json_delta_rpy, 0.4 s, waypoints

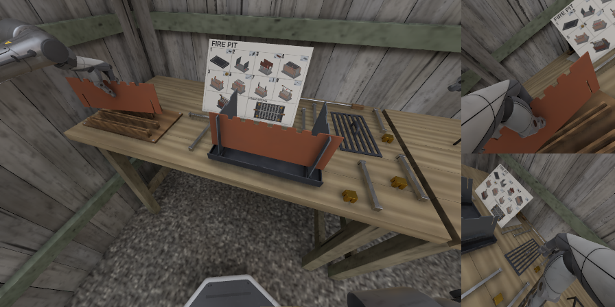R 404 -540 265, 0 0 -100, 100 0 0, 104, tips 9 -10 133, 25 112 135, 7 113 135, -11 113 131. L 764 395 133, 10 -4 -99, -92 38 -11, 0, tips 17 -44 133, 18 -57 136, 6 -56 134, -11 -75 133. Base. Camera 136 -5 425, 69 -5 -72, -7 -100 0

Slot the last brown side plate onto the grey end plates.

{"right": {"position": {"x": -0.8, "y": -0.5, "z": 0.0}, "rotation": {"roll": 0.0, "pitch": -0.1, "yaw": 0.0}}, "left": {"position": {"x": -5.1, "y": -15.0, "z": 91.3}, "rotation": {"roll": 0.1, "pitch": -0.1, "yaw": 0.0}, "thumb": {"thumb_x": 2.5, "thumb_y": -26.4, "thumb_z": -13.3}, "index": {"index_x": 2.2, "index_y": 18.4, "index_z": -7.9}, "middle": {"middle_x": -0.3, "middle_y": 5.8, "middle_z": -3.1}, "ring": {"ring_x": 0.0, "ring_y": -0.1, "ring_z": 0.0}}, "base": {"forward": 0.0, "left": 0.1, "turn_left": 0.0}}
